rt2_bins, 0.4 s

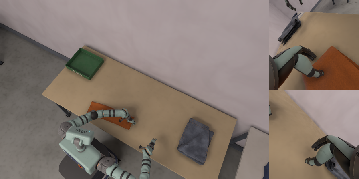R 475 -415 938, 14 1 -99, 99 1 14, 36, tips 13 15 105, 17 63 105, 4 63 105. L 534 -120 814, -2 6 -100, -22 97 7, 46, tips 13 -10 105, 18 -68 105, 3 -68 105. Base. Camera 94 -457 2741, 36 25 -90, 60 -80 2

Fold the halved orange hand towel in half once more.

0 128 128 128 128 128 128 139 128 128 128 128 128 128 128 128 128 128 130 128 128 128 128 142 128 124 128 128 132 128 128 132 128 128 128 128
